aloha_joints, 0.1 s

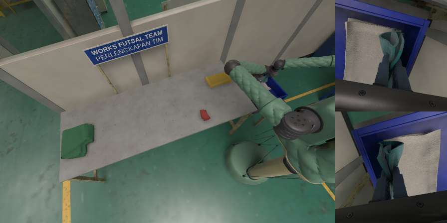R joints 64 60 -91 109 61 -67 -34, 696 -346 842, 15 0 -99, -99 1 -15, 8. L joints 86 5 -119 92 73 -61 5, 696 -178 842, 16 0 -99, 99 0 16, 9. Torso joints 809. Base. Camera 0 905 2160, 46 -7 -88, -33 -94 -9
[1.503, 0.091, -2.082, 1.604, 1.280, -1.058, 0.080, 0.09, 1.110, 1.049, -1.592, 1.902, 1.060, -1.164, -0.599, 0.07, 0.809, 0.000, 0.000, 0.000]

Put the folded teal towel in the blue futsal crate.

[1.495, 0.084, -2.102, 1.642, 1.202, -1.061, 0.160, 0.05, 1.083, 1.071, -1.601, 1.943, 0.984, -1.129, -0.554, 0.04, 0.810, 0.000, 0.000, 0.000]
